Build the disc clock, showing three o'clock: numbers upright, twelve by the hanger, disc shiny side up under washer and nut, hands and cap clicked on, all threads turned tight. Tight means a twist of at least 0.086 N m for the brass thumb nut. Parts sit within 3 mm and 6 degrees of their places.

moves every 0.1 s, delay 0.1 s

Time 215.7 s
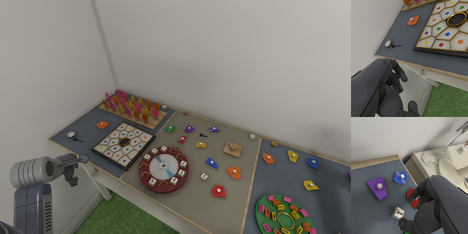C542 R667645312500600499600500502019t515523624i515571625m506543574r490540566l478539559e608607240 L404644330500600500538500407025t516481606i516425607m506456574r490460566l479461560e423635242

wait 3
R497500499
R497499498
R498499498500501500500
R498500499
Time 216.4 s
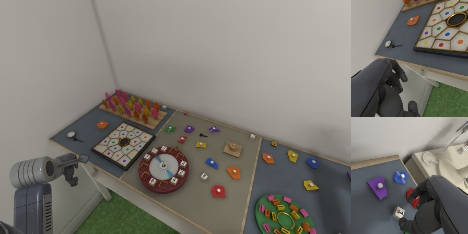C542 R666645312500600499600500502019t515523624i515571625m506543574r490540566l478539559e608607240 L404644330500600500538500407025t516481606i516425607m506456574r490460566l479461560e423635242

hold
hold
R498504499
R498509499
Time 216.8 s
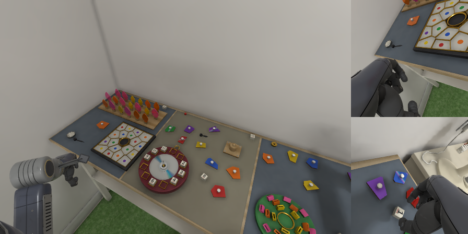C542 R666646312500600499600500501019t515523624i515571625m506543574r490540566l478539559e608607240 L404644330500600500538500407025t516481606i516425607m506456574r490460566l479461560e423635242

R497514499501499500500
R498517499t500503500i500497500
R498514499t500511500i500490500
R498509499t500503500i500498500
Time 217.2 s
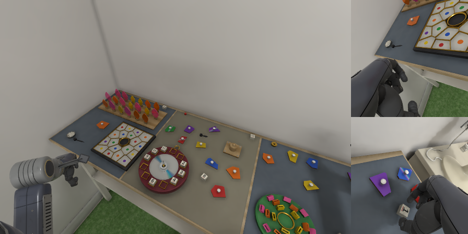C542 R666652312499600500600501502017t515524624i515569625m506543574r490540566l478539559e606610239 L404644330500600500538500407025t516481606i516425607m506456574r490460566l479461560e423635242

R498504500t500501500i500499500
R498501499t500503500i500496500
Rt500503500i500497500
Rt500504500i500496500
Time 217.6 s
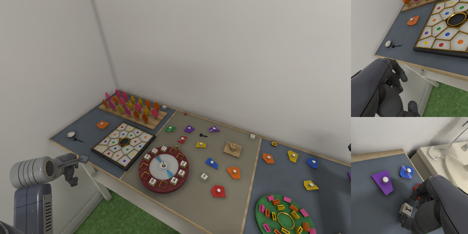C542 R666654312500600500600500502009t515529624i515564625m506543574r490540566l478539559e605610239 L404644330500600500538500407025t516481606i516425607m506456574r490460566l479461560e423635242

Rt500501500
Rt501506498i501493498m500500499r500500499l501500499
Rt501512497i502487496m500500497r500500497l501500497
Rt501515496i502485495
Rm500500497r500500497
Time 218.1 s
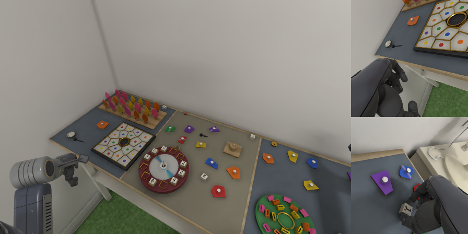C542 R666654312500600500600500502006t515531624i516562625m506543572r490540564l479539558e605611239 L404644330500600500538500407025t516481606i516425607m506456574r490460566l479461560e423635242

Ri502486495m500500497r500500497l500500498
Rt502515495m500500497l501500498
R496497500m500500497r500500497l501501498
R493493501500498500500m500500497r500500497l500501498
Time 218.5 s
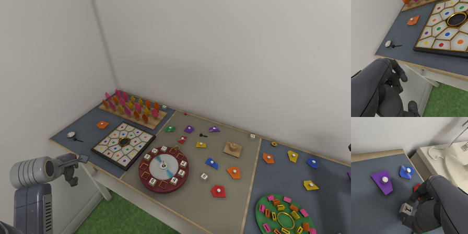C542 R666653312500600500600500502006t515532624i515561625m507544569r490540561l479539555e605610239 L404644330500600500538500407025t516481606i516425607m506456574r490460566l479461560e423635242

R482490503500492499500e502499495
R470489506500487500500m500500497r500501497l500500498e500502490
R456490510500481500500e496506488
R446491513500475500500m500501497l500501498e493509487
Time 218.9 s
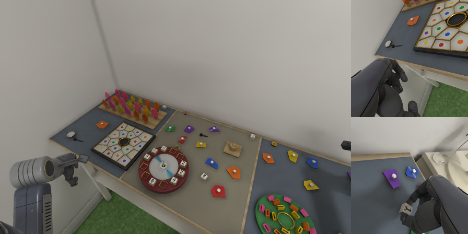C542 R657649315500600501599500516006t515532624i515562625m507544565r490541558l479540553e605611237 L404643330500600500538500407025t516481606i516425607m506456574r490460566l479461560e423635242

R440494514499473500500e492509487
R438496514499472500500r499501499e492507490
R437497515499472501500e493506492
R438496515500472501500e496504494
